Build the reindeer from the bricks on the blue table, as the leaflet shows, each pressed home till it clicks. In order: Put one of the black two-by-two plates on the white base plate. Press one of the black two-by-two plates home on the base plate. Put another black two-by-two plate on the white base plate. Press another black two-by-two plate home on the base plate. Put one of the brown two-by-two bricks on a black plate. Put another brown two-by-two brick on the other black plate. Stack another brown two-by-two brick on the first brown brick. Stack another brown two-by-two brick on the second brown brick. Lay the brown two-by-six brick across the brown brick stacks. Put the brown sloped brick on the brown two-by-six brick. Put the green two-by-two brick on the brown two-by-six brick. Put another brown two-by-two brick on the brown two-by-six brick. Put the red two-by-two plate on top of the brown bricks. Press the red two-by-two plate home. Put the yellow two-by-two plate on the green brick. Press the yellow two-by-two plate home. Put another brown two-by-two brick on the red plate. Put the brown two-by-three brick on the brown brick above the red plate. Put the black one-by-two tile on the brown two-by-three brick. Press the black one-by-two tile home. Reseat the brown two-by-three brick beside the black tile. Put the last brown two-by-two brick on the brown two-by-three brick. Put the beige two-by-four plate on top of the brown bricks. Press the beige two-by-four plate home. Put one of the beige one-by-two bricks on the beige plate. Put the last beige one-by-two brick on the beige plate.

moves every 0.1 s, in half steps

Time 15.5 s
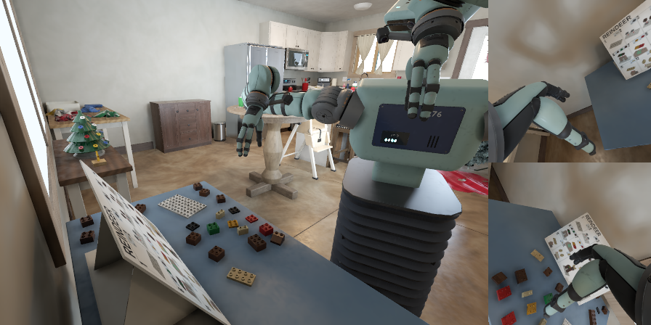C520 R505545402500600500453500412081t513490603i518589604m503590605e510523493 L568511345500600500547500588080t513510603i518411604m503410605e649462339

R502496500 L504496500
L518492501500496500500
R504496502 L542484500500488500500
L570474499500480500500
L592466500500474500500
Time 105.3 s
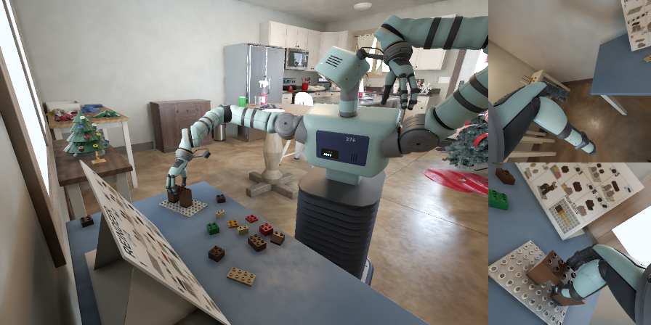C520 R439598442500600499447499415026t513519604i520557605m506557605e478538529 L597515403500600500502500600080t513510603i518411604m503410605e660484388

R504496502
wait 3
Rt501516496i499492498m499492497
Rt499500500i500499500m500499500
Rt500499500i500501500m500501500
Rt500499500i500502500m500502500
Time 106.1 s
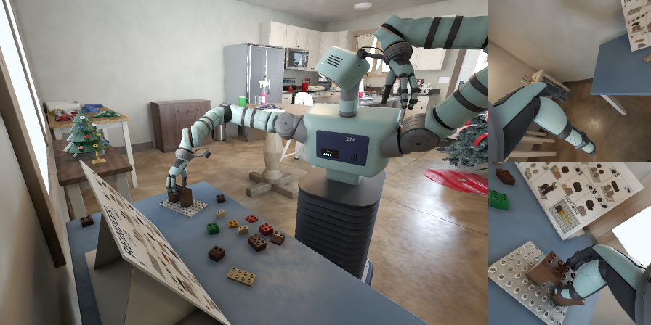C520 R439598442500600499447499415029t512517604i520558605m506558605e478538529 L597515404500600500502500600080t513510603i518411604m503410605e660484388

Rt500499500i500502500m500502500
Rt500498500i500503500m500503500
Rt500495500i500505500m500505500
Rt500497500i500504500
Rt500499500
Rt500501500m499501500
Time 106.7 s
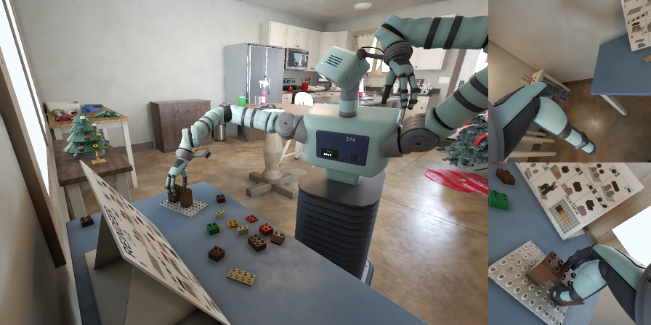C520 R439598442500600499447499415039t512513604i520564605m506564605e478538529 L597515404500600500502500600080t513510603i518411604m503410605e660484388

R504484500t500499500i500503500m499502500
R506462500500498500500
R516446493502488500500i500502500m500502500
R535440481502476500500
R551452470504468502500
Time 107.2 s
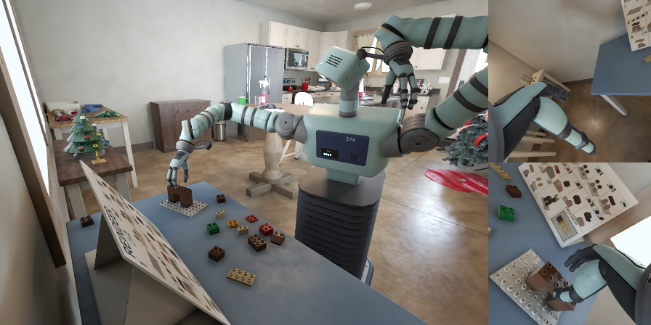C520 R443588440500600500455500411042t512512604i520566605m505567605e479535529 L597515404500600500502500600080t513510603i518411604m503410605e660484389

R564472463504464502500
R570490459504464500500
R572502459504466500500
R574508457502466500500
R574512457502464500500e486530461
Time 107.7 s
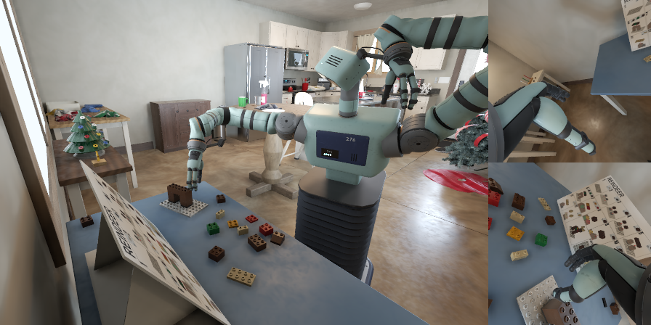C520 R461586429498600504487503401042t512512604i520566605m505567605e476541523 L597515404500600500502500600080t513510603i518411604m503410605e660484388

R572512459504464500500e486534453
R572512459504466500500
R572514459504466500500
R572512459504466500500
R572512459504464500500
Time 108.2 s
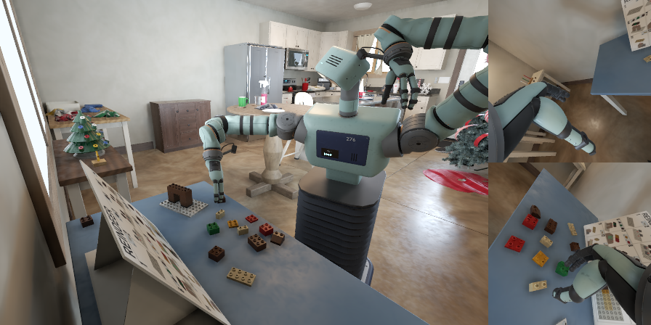C520 R480591417495600507520508402042t512512604i520566605m505567605e473550509 L597515404500600500502500600080t513510603i518411604m503410605e660484388

R574512457502464500500
R574512459502466500500
R572512459504466500500
R572512459504466500500
R572512459502464502500
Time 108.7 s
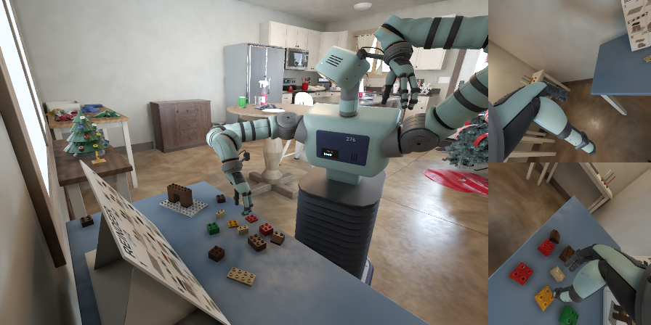C520 R499595405492599508551511415042t512512604i520566605m505567605e473558491 L597515404500600500502500600080t513510603i518411604m503410605e660484389

R572512459502464502500
R572512459504466500500
R572514461504466500500
R572514461502466500500
R564516465502470500500
